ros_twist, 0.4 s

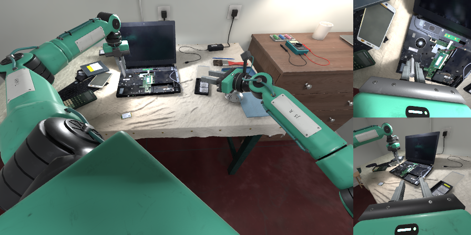R 609 333 189, -1 97 -26, 100 0 0, 40. L 473 758 113, 0 -2 -100, 84 -55 1, 12. Camera 112 56 578, 48 44 -76, 67 -74 0

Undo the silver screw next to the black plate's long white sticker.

right_twist: {linear: {x: 0.000, y: 0.000, z: 0.000}, angular: {x: 0.00, y: 0.00, z: 0.00}}
right_gripper: {position: 0.040}
left_twist: {linear: {x: 0.000, y: -0.002, z: -0.002}, angular: {x: 0.00, y: -0.03, z: -1.16}}
left_gripper: {position: 0.000}
